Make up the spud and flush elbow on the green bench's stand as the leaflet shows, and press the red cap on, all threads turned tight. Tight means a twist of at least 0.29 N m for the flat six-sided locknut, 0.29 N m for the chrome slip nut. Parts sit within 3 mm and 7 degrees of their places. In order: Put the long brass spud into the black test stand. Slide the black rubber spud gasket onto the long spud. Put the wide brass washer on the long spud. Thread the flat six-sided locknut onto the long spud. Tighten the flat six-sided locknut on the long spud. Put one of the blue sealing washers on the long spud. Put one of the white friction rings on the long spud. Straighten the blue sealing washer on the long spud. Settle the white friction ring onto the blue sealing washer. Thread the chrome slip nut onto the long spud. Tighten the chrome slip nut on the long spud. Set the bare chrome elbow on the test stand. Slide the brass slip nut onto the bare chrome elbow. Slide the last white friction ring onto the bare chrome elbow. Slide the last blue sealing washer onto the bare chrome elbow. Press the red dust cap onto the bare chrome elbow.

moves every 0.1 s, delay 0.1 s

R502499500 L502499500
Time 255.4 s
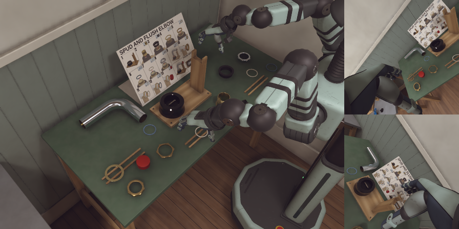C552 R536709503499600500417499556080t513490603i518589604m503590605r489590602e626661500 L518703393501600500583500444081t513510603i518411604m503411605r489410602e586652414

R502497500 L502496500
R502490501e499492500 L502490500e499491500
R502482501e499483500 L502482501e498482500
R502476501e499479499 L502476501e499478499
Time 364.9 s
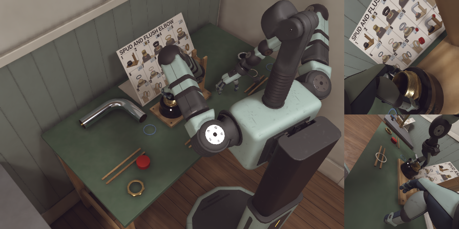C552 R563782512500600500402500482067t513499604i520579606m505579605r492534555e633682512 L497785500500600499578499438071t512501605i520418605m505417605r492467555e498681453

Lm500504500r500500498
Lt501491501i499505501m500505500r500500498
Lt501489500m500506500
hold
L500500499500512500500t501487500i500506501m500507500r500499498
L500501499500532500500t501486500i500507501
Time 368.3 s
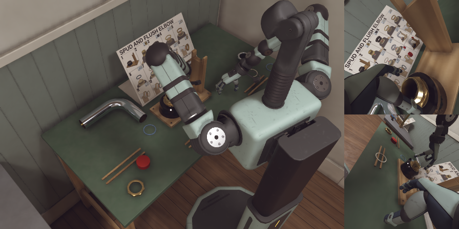C552 R563782512500600500402500482067t513499604i520579606m505579605r492534555e633682512 L498775500501600500542499409081t513511603i520411604m505410605r492466555e489670442

Li498500500m499513500
Li495500500m499540488
Li494500499m499546471
Li495500499m501535461
Li498499500m500515470
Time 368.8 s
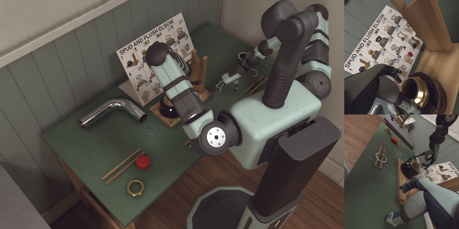C552 R563782512500600500402500482067t513499604i520579606m505579605r492534555e633682512 L498775500500600500542500409068t513511603i516411604m504448593r492466555e489670442

Li499499500m501504488
Li499500500m501501494
hold
L496497496500503500500t500497501i499509501
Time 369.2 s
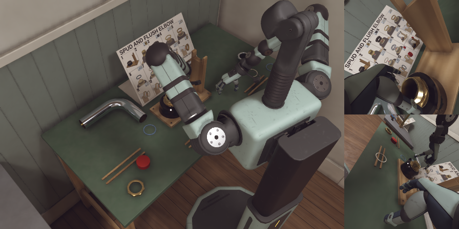C552 R563782512500600500402500482067t513499604i520579606m505579605r492534555e633682512 L498775500500600500542500409061t513511603i513411604m505463564r492466555e489670442

L490493491500509500500t500493501i500511496
L481489483501517500500t500491499i500513492e468495467
L472485475502525499500t500490494i500510488e457496450
L469486470502531499500t500490489i500509491e456500442
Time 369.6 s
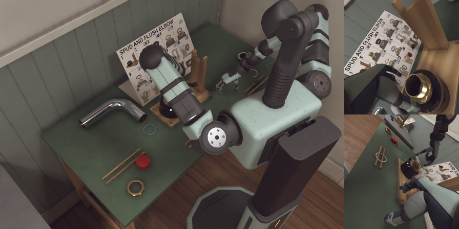C552 R563783512500600500402500482067t513499604i520579606m505579605r492534555e633682512 L494772497500600500529500404048t513504604i513424601m506463562r492466555e482668434

L470492467502534500500t500490488i501509495e463507445
L476504465502535501500t500490491i501510498
L482518464502535501500t500489496i501510500
L487530466502534502500t501489498i501510500
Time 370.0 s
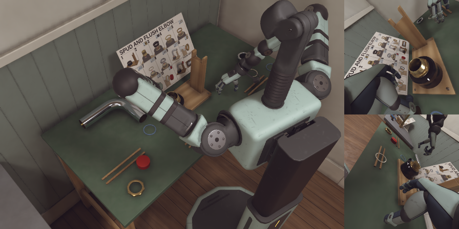C552 R562782512500600500402500482067t513499604i520579606m505579605r492534555e633682512 L481771481501600503475503403026t513489591i514438591m506463562r492466555e463672408

L490537470501534502500t501489500i500505500
L493541483499532501500t501492500i500504500
L497542501498528501500t501495500i500502500
L501536511497522501500t500502499i501503499
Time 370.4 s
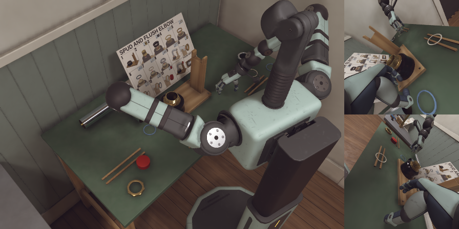C552 R562782512500600500402500482067t513499604i520579606m505579605r492534555e633682512 L477785471501600503436503423012t514478591i514445592m506463562r492466555e460681411

L503525511497515501500t500499498i502508497m500500499r500500499
L502513506499509500500t500501500i500499500m499500500r500500501
L501504501t500498500i499499500
Lt500498501i499496502m500500501r500500501
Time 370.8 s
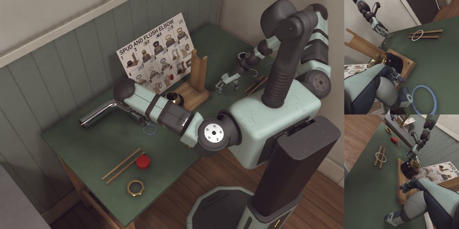C552 R563783512500600500402500482067t513499604i520579606m505579605r492534555e633682512 L477797475501600500419500442008t514477590i516450590m505463562r492466555e463691424

hold
Lt500499500
hold
hold
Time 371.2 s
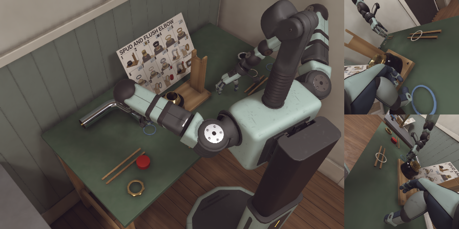C552 R563782512500600500402500482067t513499604i520579606m505579605r492534555e633682512 L477797475501600500418501442008t514475590i515446592m505463562r492466556e463691424

hold
L500509498500500501500
L500518498
L501520498
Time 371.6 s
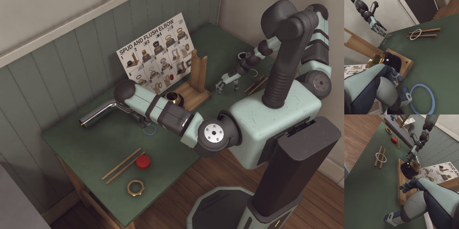C552 R563782512500600500402500482067t513499604i520579606m505579605r492534555e633682512 L477800475500600500418500442008t514475590i515446592m505463562r492466556e463693424

L501517499
L501514499
L501511499
L501506499
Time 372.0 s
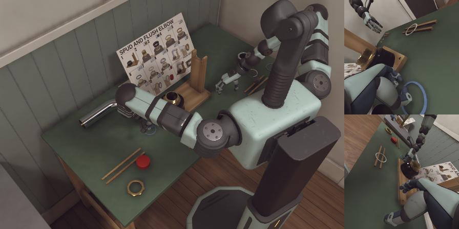C552 R562782512500600500402500482067t513499604i520579606m505579605r492534555e633682512 L477807475500600499418500442008t514475590i515446592m505463562r492466556e463699426

hold
L500501498
hold
Lt500499500i500501500
Lt500496500i500504500
hold
Li500504501
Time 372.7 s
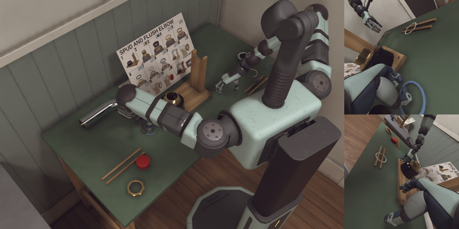C552 R563782512500600500402500482067t513499604i520579606m505579605r492534555e633682512 L477808475500600500418500442004t514473590i515449591m505463562r492466556e463701427

Lt500498500i500504501
Lt500498500i500504501
Lt500497500i500504500
Lt500496500i500504500
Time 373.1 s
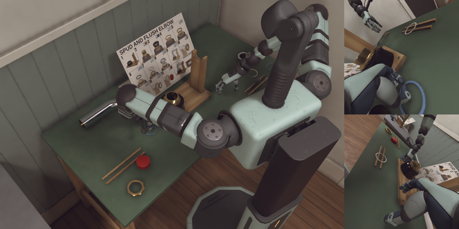C552 R563782512500600500402500482067t513499604i520579606m505579605r492534555e633682512 L477808475500600500418500442000t514470590i516454591m505463562r492466556e463701427

Lt500496500i500504500
Lt500501500i500500501
Lt500498498i500502498m500500499r500500498
Lt501497498i501503498m500500497
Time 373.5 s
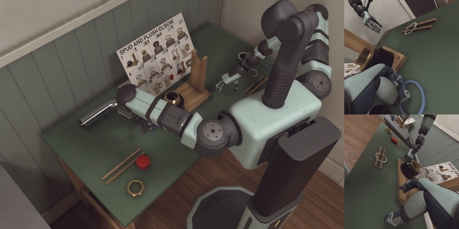C552 R563782512500600500402500482067t513499604i520579606m505579605r492534555e633682512 L477808475500600500418500442000t514469591i516455592m505463562r492466556e463700427

Lt501496498r500500497
Lm500500497
Lm500500497r500500498
Lr500500498
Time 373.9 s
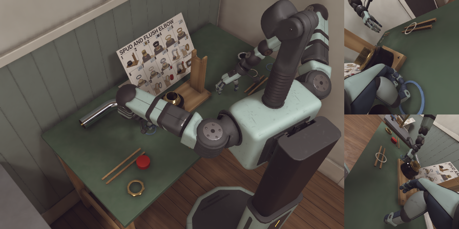C552 R563782512500600500402500482067t513499604i520579606m505579605r492534555e633682512 L477808475500600500418500442000t515469590i516456591m506463559r492466553e463701427

Lm500500497r500500498
hold
L500498498m500500498r500499498
L500495498
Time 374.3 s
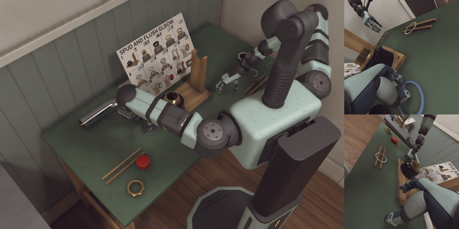C552 R563782512500600500402500482067t513499604i520579606m505579605r492534555e633682512 L477808475500600500418500442000t515469590i516456591m506463556r492466550e463701427

L500492499
L501491499
L501487499500500501500i500503499m500500499r500499499
L501483499e499488496
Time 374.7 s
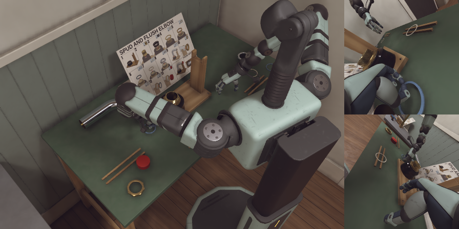C552 R562782512500600500402500482067t513499604i520579606m505579605r492534555e633682512 L477805474500600500418500442000t515469590i516456591m506463555r492465549e463698426

L500483499e498489493
L500486499e500491497
L501492499e501495500
hold
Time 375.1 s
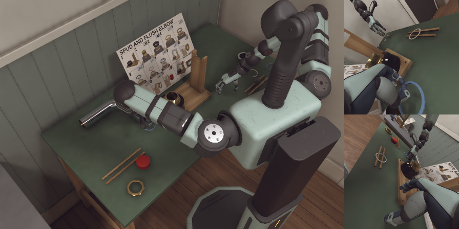C552 R563782512500600500402500482067t513499604i520579606m505579605r492534555e633682512 L477799474499600500418499442000t515469590i516456591m506463554r492464548e463692424

hold
L500499499
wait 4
L501499500
hold
L501499500
